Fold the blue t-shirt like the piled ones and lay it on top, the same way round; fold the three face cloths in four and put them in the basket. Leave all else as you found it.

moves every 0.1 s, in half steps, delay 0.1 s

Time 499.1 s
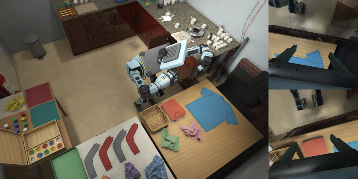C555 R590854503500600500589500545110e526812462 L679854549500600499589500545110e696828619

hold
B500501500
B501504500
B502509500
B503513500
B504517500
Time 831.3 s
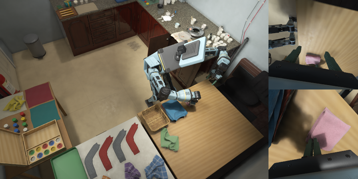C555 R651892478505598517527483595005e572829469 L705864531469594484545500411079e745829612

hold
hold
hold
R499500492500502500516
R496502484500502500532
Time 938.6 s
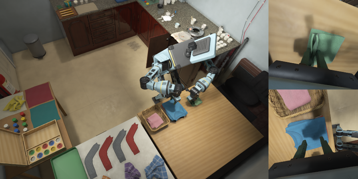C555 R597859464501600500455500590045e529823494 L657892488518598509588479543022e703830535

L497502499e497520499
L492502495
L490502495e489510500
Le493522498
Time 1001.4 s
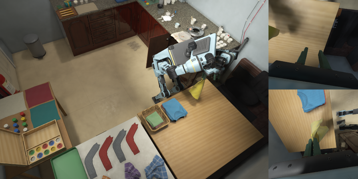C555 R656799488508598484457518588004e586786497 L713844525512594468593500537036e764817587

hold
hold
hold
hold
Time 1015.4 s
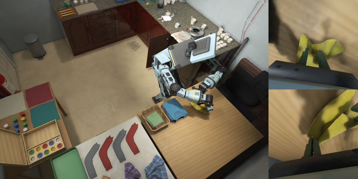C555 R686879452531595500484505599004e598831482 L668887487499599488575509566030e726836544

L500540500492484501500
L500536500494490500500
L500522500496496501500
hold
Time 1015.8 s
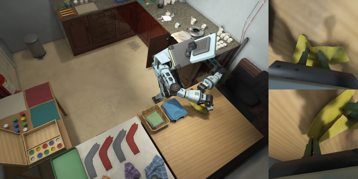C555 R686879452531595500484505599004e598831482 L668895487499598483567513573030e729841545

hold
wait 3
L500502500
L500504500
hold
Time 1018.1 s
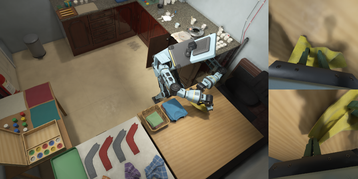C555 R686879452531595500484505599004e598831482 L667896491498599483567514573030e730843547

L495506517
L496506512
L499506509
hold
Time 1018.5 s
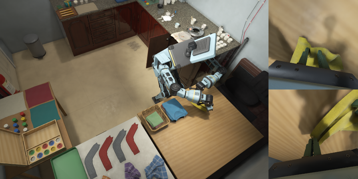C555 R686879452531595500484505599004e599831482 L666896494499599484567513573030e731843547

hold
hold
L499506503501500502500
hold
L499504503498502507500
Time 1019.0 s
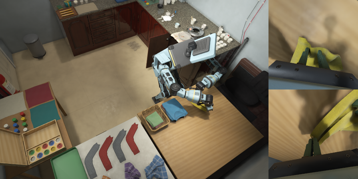C555 R686879452531595500484505599004e599831482 L666896494498599484567513573030e731843547

L499504504497504510500
L499504504495506510500
L499506503493506511500
L499506503493504511500
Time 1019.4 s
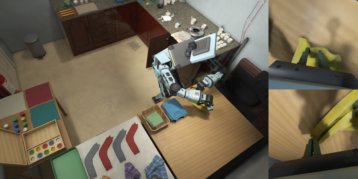C555 R686879452531595500484505599004e599831482 L666896495491598481568520570030e734845549

L501504504493504511500
L501506504493504511500
L504506505495504510500
L510508509496508508500
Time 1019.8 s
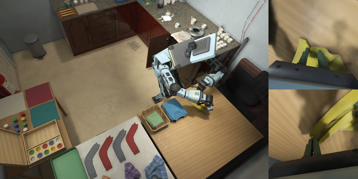C555 R686879452531595500484505599004e598831482 L666895495483596475569529567029e739847552

L516510515498510505500
L520512518501512502500
L523512522503512501500
L520514518503510501500
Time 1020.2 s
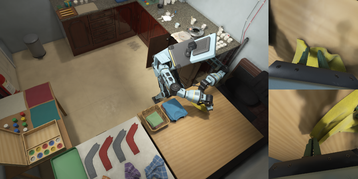C555 R686879452531595500484505599004e598831482 L669895498479594475573533560029e743848556

L516514515
L510514511504502499500
L505514507504502499500
hold
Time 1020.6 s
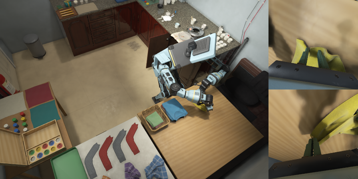C555 R686879453531595500484505599004e599831482 L672895500478594476575533558029e747849559

hold
L502514506506502498500
L502512506512508491500
L501512504518512485500
L501510502519508482500
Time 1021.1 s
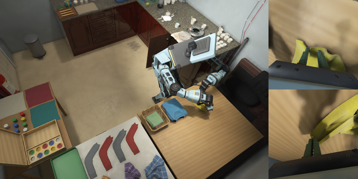C555 R686879453531595500484505599004e599831482 L672895500479596479578529556029e745848558

L502508499515502484497
L502506499510500488500
L503504501505500492495
L503504503
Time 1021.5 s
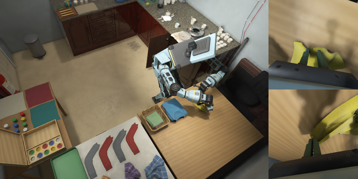C555 R686879453531595500484505599004e599831482 L672896499490599490582514555026e739845552

L506504504502498499496
L506504504
L506504504502500499494
L506506504
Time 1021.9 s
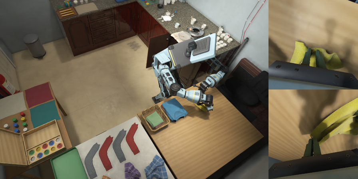C555 R686879452531595500484505599004e599831482 L673897500492599491582512556017e739845552

L504504505500500500497
L504504505
L506506504500500500497
L506506504
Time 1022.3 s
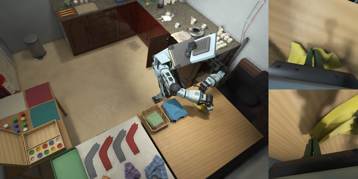C555 R686879452531595500484505599004e599831482 L674897501492599491582512556007e740845553

hold
L503506503
hold
L501504504
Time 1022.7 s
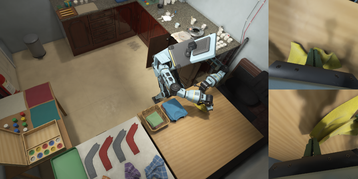C555 R686879452531595500484505599004e599831482 L675897501492599491582512556003e741845554

hold
L501506502
hold
L501504502
hold
hold
hold
hold
hold
hold
hold
hold
hold
L501506502
hold
L501504502
hold
hold
hold
hold
hold
hold
hold
hold
hold
hold
hold
L501506502
hold
L501504502
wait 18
R500496500500500500500 L503494501502500499500
R499492503 L504482501504502499500
R498486507500498500500 L507468502504506499500
R497482510500496500500e496484499 L509458501504510499500
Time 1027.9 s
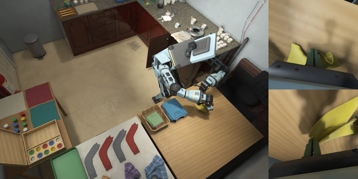C555 R686878453531595500484505599004e598831482 L676895501492599492582511555002e741844554

R495482510501496502500 L510456503504514499500
R495482508501496504500 L508458504504518499500
R495482508503496503500 L508462505503520497500
R495480508501496502500 L508464505503520497500
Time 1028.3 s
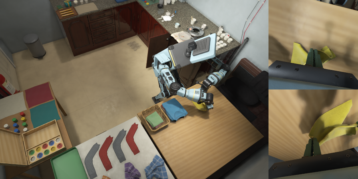C555 R685874454530595501481505598004e598828482 L677886502493600495588509547002e741839553

R492482507501496502500 L508466505503520497500
R492482507501496502500 L507470508503520497500
R493486505501496504500 L505478507504516499500
R495490504 L504486505504510499500
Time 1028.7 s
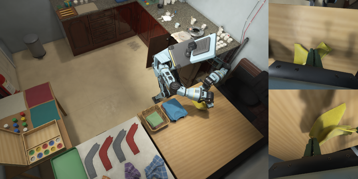C555 R684870456529596503478504597004e597826482 L679879503495600498594506533002e741835553

R499494503 L503494503502506499500
L501498502
hold
hold
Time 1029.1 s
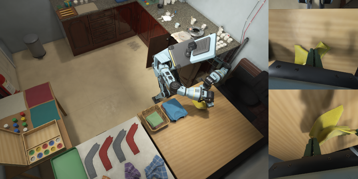C555 R683869456527596503477504597004e597825482 L680877504495600500596505528002e741834553

hold
R497496503500498500500 L503494501499504498500
R492490507501496502500 L504486505499508498500
R486482509501496504500 L507478508500514500500
R483476512500494506500 L510474511500518500500e507480506
R481472518500492506500 L513466512499522498500
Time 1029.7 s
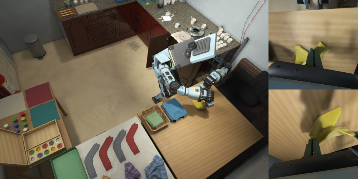C555 R682867458526596504475503597004e596824482 L680874505496600500597504523002e742833554

R476468522501492508500 L516458515499526496500
R473464525502492510500 L517456517501530497500
R472462529502490510500e487470505 L517454517501532497500e509462514
R472462529499490509500 L516454515499532498500e511450517
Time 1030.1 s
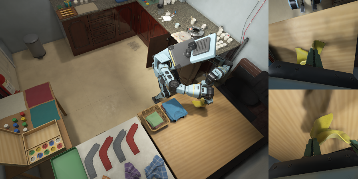C555 R677860462520598505470501595004e594820483 L684866508498600500600502504002e744828556

R471464532499492509500e492484501 L516456515499532496500e511458517
R472466534499494509500e482482502 L516458515501532497500e507462519
R472468534498496507500e481472505 L516458515501532497500e509458520
R472464534499496504500 L516458513499532498500e509466520
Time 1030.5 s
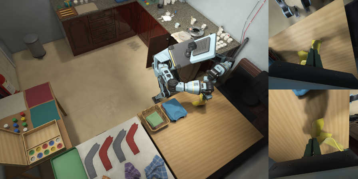C555 R671852469514599505464500593004e590815483 L687857512500600500598500479002e746819560

R473468536499494504500 L514464514500532500500e507468519
R473468537498494507500 L515464512500532500500e508466523
R471470538498496507500 L515464512500532500500e506476517
R472470540498496505500 L515464512500532500500e507486514
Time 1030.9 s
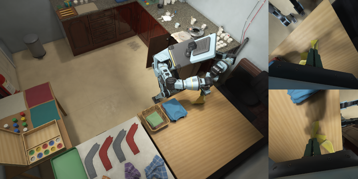C555 R665845476510599504461500592004e586809484 L691848515500600499590500456002e748811564

R474472539498496505500 L513466512502532499500e504486511
R475476541500496506500 L513468512502532499500e503480514
R473478542500496506500 L511468513500532500500e506474521
R473478542498496505500 L509470514500532500500e504480516
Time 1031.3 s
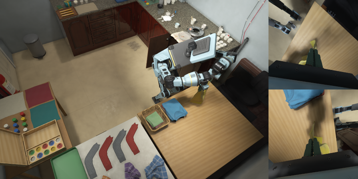C555 R659839485506600503459500591004e582805485 L694841518500600500577500436002e749807567

R473480544498496505500 L508472516500532500500e504490511
R477482542499496504500 L506474517500530500500
R478486540499496504500 L504476518500528500500
R481488535 L501480519500524500500
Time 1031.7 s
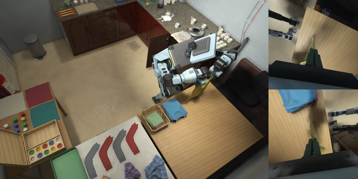C555 R653834494502600501457500590004e579802487 L695835521500600499560499420002e750804571

R483492530499498503500 L500484517502520499500
R489494523 L500490513502514499500
R493496515501498502500 L499492509500510500500
R496498508 L499496504
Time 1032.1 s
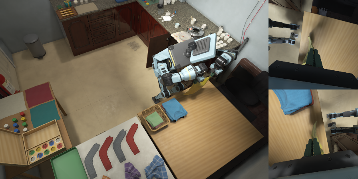C555 R649832501501600500456500590004e577800487 L695831525501600500547500412002e750804572

hold
hold
hold
hold
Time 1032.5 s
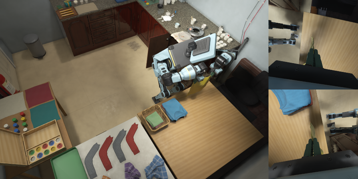C555 R649832502500600501455500589004e577800487 L695831525501600500545499411002e750804572

hold
hold
hold
hold
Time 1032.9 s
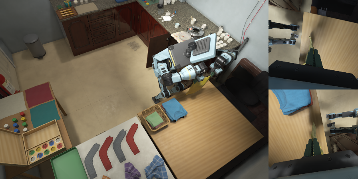C555 R649832502500600501455500589004e577800488 L695831525501600500545500411002e750804572

hold
hold
hold
hold
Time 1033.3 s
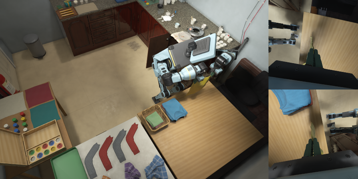C555 R649832502500600501455500589004e577800487 L695831525501600500545500411002e750804572

hold
hold
hold
hold
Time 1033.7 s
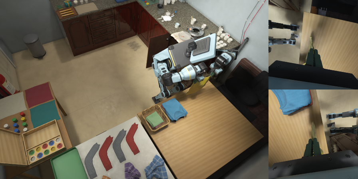C555 R649832502500600501455500589004e577800487 L695831525501600500545500411002e750804572

hold
hold
hold
hold
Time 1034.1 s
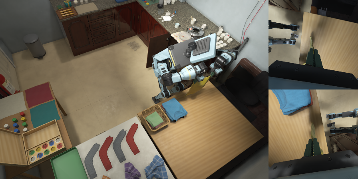C555 R649832502500600501455500589004e577800487 L695831525501600500545500411002e750804572

hold
hold
hold
hold
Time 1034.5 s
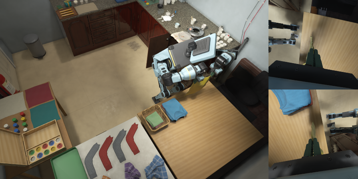C555 R649832502500600501455500589004e577800487 L695831525501600500545500411002e750804572

hold
hold
hold
hold
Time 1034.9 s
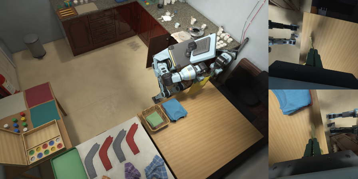C555 R649832502500600501455500589004e577800487 L695831525501600500545500411002e750804572

hold
hold
hold
hold
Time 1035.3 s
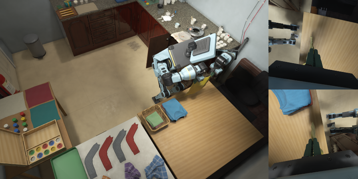C555 R649832502500600501455500589004e577800487 L695831525501600500545500411002e750804572

R498504505 L499504504
R495510508 L498508511
R493516511 L497514516501502502500
R491522512 L497518516
R493526509498500501500e489504498 L499522509
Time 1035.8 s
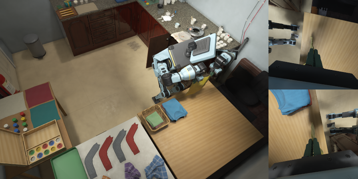C555 R648834504500600501455500589004e576801487 L695832527500600500544500410002e752805573

R494528507e493504498 L502526499503500501500
R501532497503500501500e498512494 L508530486505500502500
R507534485506500504500 L514532474508500504500e501506497
R513534472508500504500 L517532464508500504500e497496499
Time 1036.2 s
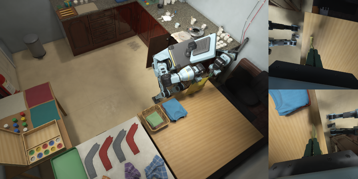C555 R647840505500600500456500590004e575803486 L695838527499600502544502410002e753808573

R517534464508500504500 L520532461505500502500e495504491
R519534463507498502500 L519534463505500502500
R519534465505498502500 L517536466505500502500
R517534466503500503500 L516534467
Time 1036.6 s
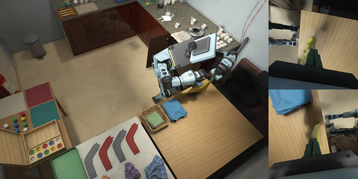C555 R650848498497600506455493589004e578808484 L699845519496600507544508411002e752809571

R516534467503500501500 L516534469503500501500
R516534467504500501500 L516534469503500501500
R516534467 L517534466503500501500
R517532466503500501500 L517532466503500501500
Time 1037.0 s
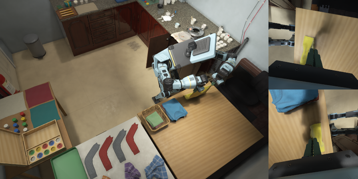C555 R654855490496600509455490589004e581813483 L703852512495599509544511411002e752814567

R517532466504500501500 L516534467505500502500
R517532466505500502500e523514498 L516534467
R517532466 L517534466e491512486
R517532466 L517530466
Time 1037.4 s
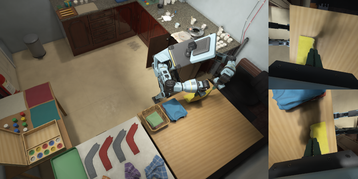C555 R658863483494599512456487589004e585817482 L707860505494599512544514411002e749819563

R516532467 L517530466500500500500
R515534465 L516534467
R519530465 L517532464
R519530465 L517530464
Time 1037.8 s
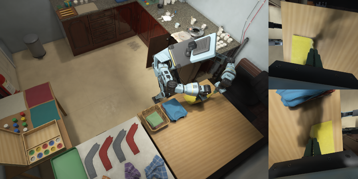C555 R661870475494599512456486589004e589820482 L710866497493599513544514411002e747822560

R517530466 L517530464
R519528463 L519528463
R518528462499500498500 L519526463497500499500
R519526463 L517526464497500497500
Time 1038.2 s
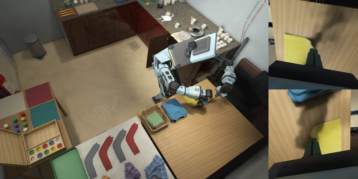C555 R665876468494599512456487589004e595824482 L714873489493599513544514411002e743826555

R517522466497500497500 L517524464495500498500
R516520469495500498500 L516520467
R514518469 L516516473497500497500
R513514476497500499500 L511514477497502497500
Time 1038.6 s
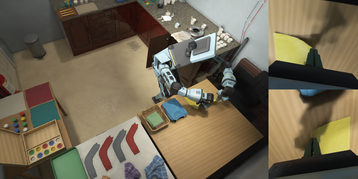C555 R669881460495599510456489589004e600828483 L718878481494599510544512411002e738829551

R510512479497500499500 L510512479
R507508485 L506508483497500499500
R507506489 L506506487
R504502494
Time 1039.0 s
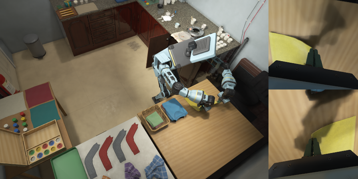C555 R671884455496600508456491589004e604829484 L720881477496600508544509411002e734830549

hold
hold
hold
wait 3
R497496503497500499500 L498496505498500501500
